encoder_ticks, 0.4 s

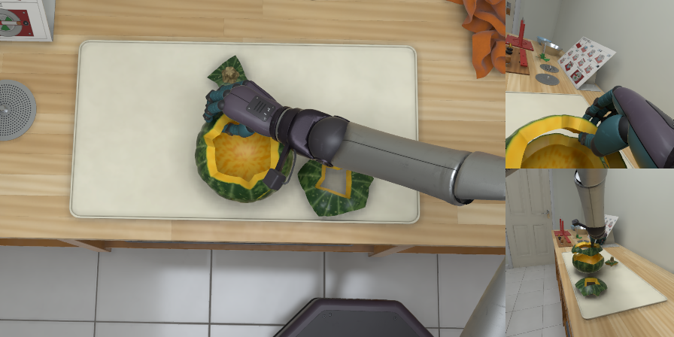R joints 16 68 51 96 -72 -12 22, 552 347 140, 2 49 -87, 59 70 41, 15, tips 15 29 124, 21 59 125, 4 59 125, -12 55 122, -28 56 109. Torso joints 764. Base. Camera 246 274 1425, 17 1 -99, 3 -100 0
2232,2827,2630,3144,1232,1913,2293,15,15,29,124,21,59,125,4,59,125,-12,55,122,-28,56,109,764,0,0,2048

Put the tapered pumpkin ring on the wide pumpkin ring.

2235,2841,2624,3120,993,1902,2503,0,19,59,112,20,44,119,4,54,123,-12,53,120,-28,57,109,765,0,0,2048
